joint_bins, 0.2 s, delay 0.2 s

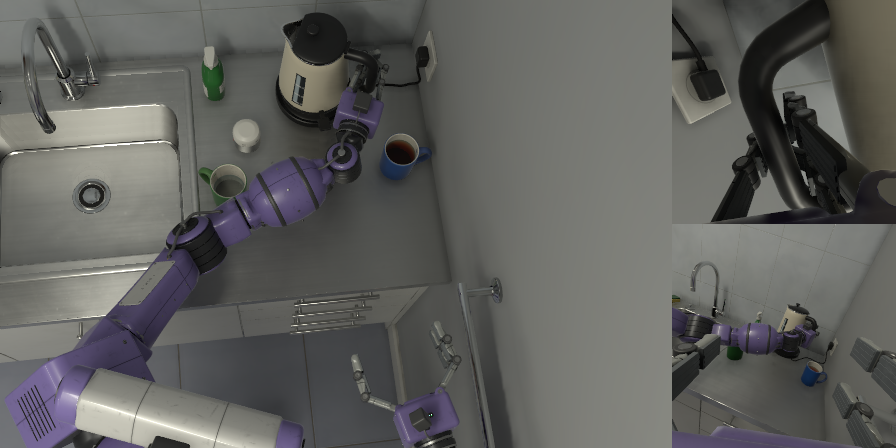R joints 26 63 35 140 -75 49 -14, 461 -146 384, 53 84 -11, 85 -53 8, 128. L joints 81 29 -25 56 -40 -47 77, 956 239 203, 93 38 0, -38 93 3, 13. Torso joints 422. Camera 181 -110 1621, 29 13 -95, 61 -78 8

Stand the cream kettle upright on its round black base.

128 129 128 128 128 128 129 255 127 128 125 120 120 137 141 0 128
